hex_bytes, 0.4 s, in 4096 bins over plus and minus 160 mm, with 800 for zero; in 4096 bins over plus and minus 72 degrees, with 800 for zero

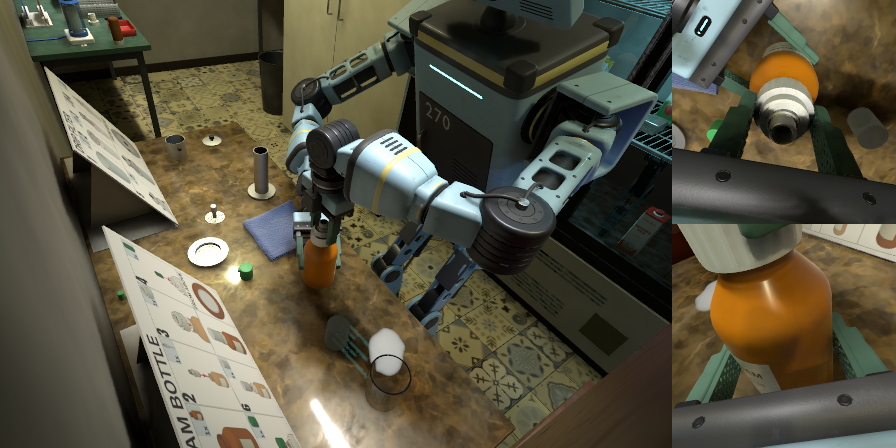R 32 651 577, 12 31 -94, -99 0 -13, 71. L 32 552 579, 0 100 1, 59 0 -80, 48. Base. Camera 1524, 7 67 74, 99 -11 0

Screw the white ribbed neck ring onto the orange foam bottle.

8008008008008008007818037FD8067FD7F4BC1A7C800800800
